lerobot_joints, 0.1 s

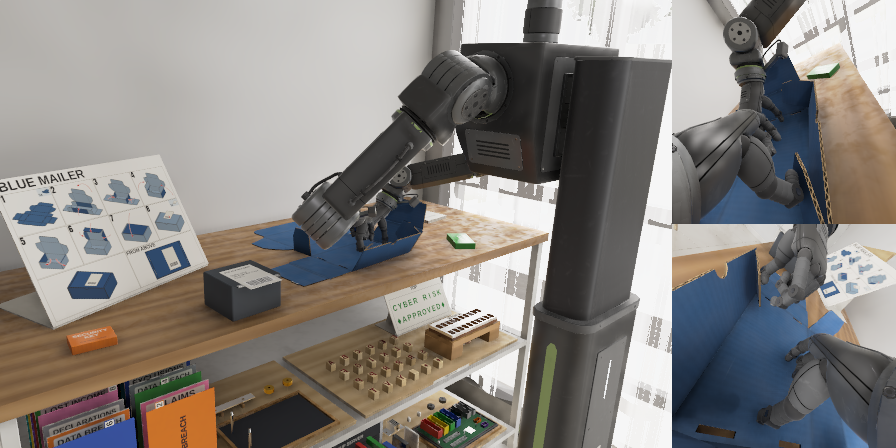R joints 50 26 -74 69 86 -48 -51, 519 -48 13, 0 0 -100, 17 98 0, 49, tips 13 -2 104, 13 82 104, 5 37 63, -8 34 56, -18 33 50. L joints 28 35 -54 97 69 -44 -20, 441 35 47, -9 -26 -96, -52 84 -18, 28, tips 13 -11 90, 13 -67 91, 5 -37 62, -8 -34 56, -18 -33 50. Torso joints 798. Base. Camera -535 965 487, 74 -62 -27, -64 -77 2
{"right_j1.pos": 49.9, "right_j2.pos": 25.5, "right_j3.pos": -73.9, "right_j4.pos": 69.5, "right_j5.pos": 86.1, "right_j6.pos": -48.2, "right_j7.pos": -51.2, "right_grip.pos": 61, "right_thumb_x.pos": 13.3, "right_thumb_y.pos": -2.3, "right_thumb_z.pos": 103.7, "right_index_x.pos": 12.8, "right_index_y.pos": 81.7, "right_index_z.pos": 104.2, "right_middle_x.pos": 4.8, "right_middle_y.pos": 36.6, "right_middle_z.pos": 62.6, "right_ring_x.pos": -8.4, "right_ring_y.pos": 33.5, "right_ring_z.pos": 56.0, "right_little_x.pos": -17.9, "right_little_y.pos": 32.7, "right_little_z.pos": 49.8, "left_j1.pos": 27.7, "left_j2.pos": 35.3, "left_j3.pos": -54.4, "left_j4.pos": 97.4, "left_j5.pos": 69.1, "left_j6.pos": -44.2, "left_j7.pos": -19.7, "left_grip.pos": 35, "left_thumb_x.pos": 13.0, "left_thumb_y.pos": -11.4, "left_thumb_z.pos": 90.3, "left_index_x.pos": 13.1, "left_index_y.pos": -67.4, "left_index_z.pos": 91.1, "left_middle_x.pos": 5.2, "left_middle_y.pos": -36.8, "left_middle_z.pos": 62.4, "left_ring_x.pos": -8.2, "left_ring_y.pos": -33.7, "left_ring_z.pos": 55.5, "left_little_x.pos": -18.0, "left_little_y.pos": -32.8, "left_little_z.pos": 50.2, "t1.pos": 797.8, "forward.pos": 0.0, "left.pos": 0.0, "turn_left.pos": 0.0}

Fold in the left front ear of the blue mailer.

{"right_j1.pos": 48.9, "right_j2.pos": 24.4, "right_j3.pos": -73.6, "right_j4.pos": 66.8, "right_j5.pos": 87.1, "right_j6.pos": -47.6, "right_j7.pos": -54.0, "right_grip.pos": 42, "right_thumb_x.pos": 11.3, "right_thumb_y.pos": 2.3, "right_thumb_z.pos": 103.7, "right_index_x.pos": 13.5, "right_index_y.pos": 82.3, "right_index_z.pos": 105.0, "right_middle_x.pos": 4.8, "right_middle_y.pos": 36.7, "right_middle_z.pos": 62.6, "right_ring_x.pos": -8.4, "right_ring_y.pos": 33.5, "right_ring_z.pos": 56.2, "right_little_x.pos": -17.5, "right_little_y.pos": 32.5, "right_little_z.pos": 50.3, "left_j1.pos": 28.0, "left_j2.pos": 37.1, "left_j3.pos": -53.4, "left_j4.pos": 100.9, "left_j5.pos": 68.6, "left_j6.pos": -45.7, "left_j7.pos": -16.6, "left_grip.pos": 35, "left_thumb_x.pos": 13.4, "left_thumb_y.pos": -11.4, "left_thumb_z.pos": 89.8, "left_index_x.pos": 12.4, "left_index_y.pos": -67.8, "left_index_z.pos": 91.1, "left_middle_x.pos": 4.6, "left_middle_y.pos": -36.8, "left_middle_z.pos": 62.2, "left_ring_x.pos": -8.3, "left_ring_y.pos": -33.7, "left_ring_z.pos": 55.6, "left_little_x.pos": -17.7, "left_little_y.pos": -32.2, "left_little_z.pos": 49.8, "t1.pos": 796.6, "forward.pos": -0.1, "left.pos": 0.0, "turn_left.pos": 0.0}
